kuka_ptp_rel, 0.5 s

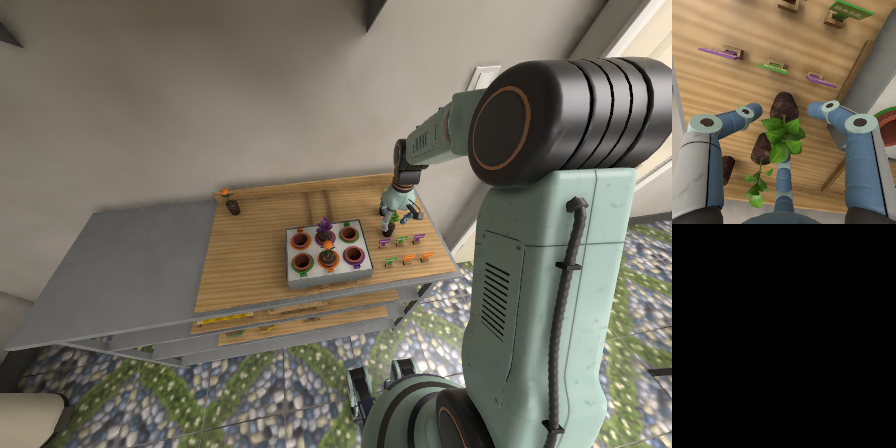R joints 7 24 101 2 45 -83, 475 -57 93, 0 0 -100, 26 97 0, 60, tips 0 -36 147, 33 19 147, -33 19 147. Torso joints 247. Base. Camera 48 198 668, 60 -10 -79, -16 -99 0

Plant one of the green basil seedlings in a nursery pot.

PTP_REL {A1 -0.04, A2 2.44, A3 0.59, A4 0.09, A5 -3.02, A6 -0.09}
GRIP(41.9)
SET_thumb({thumb_x 0.0, thumb_y 9.3, thumb_z 0.0})
SET_index({index_x -5.3, index_y -2.0, index_z 0.0})
SET_middle({middle_x 5.5, middle_y -2.5, middle_z 0.0})
